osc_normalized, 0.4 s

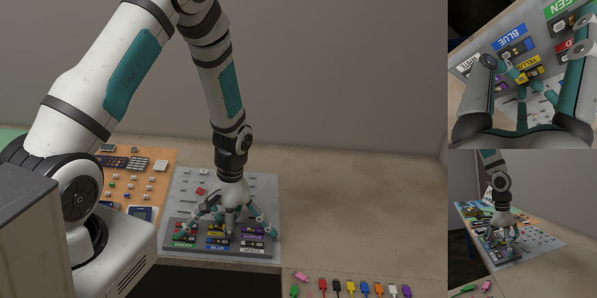R 504 -78 19, -1 0 -100, 87 49 -1, 25, tips 0 -21 133, 106 -34 135, 13 16 133, -13 16 133, -108 -36 133. Base. Camera -356 -451 822, 77 35 -53, 44 -90 4

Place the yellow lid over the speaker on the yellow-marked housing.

[-0.004, 0.001, 0.028, 0.000, 0.000, 0.000, 0.68, 0.000, 0.000, 0.000, -0.014, 0.002, 0.014, 0.000, 0.000, 0.000, 0.000, 0.000, 0.000, -0.010, -0.004, -0.002, 0.000, 0.000, 0.000]
